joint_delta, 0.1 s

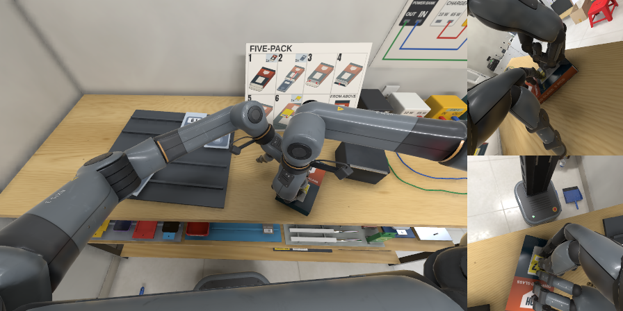R joints 51 75 -59 127 -101 88 121, 357 -209 53, 30 -57 -76, -44 63 -64, 0, tips 17 39 123, 24 51 125, 6 52 123, -14 43 56. L joints 58 16 -61 70 -83 65 100, 444 -179 24, 9 -18 -98, 58 81 -9, 96, tips 17 29 114, 31 -121 114, 6 -121 116, -20 -122 112. Torso joints 637. Base. Head -4 53. Camera 124 -5 534, 60 -4 -80, -7 -100 0

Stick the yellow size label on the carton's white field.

R502502502498504501496500t500499500i500502500m500501500r500500500 L503499494497494502499500t500500500i499505502m500499500r500500500 B500500500
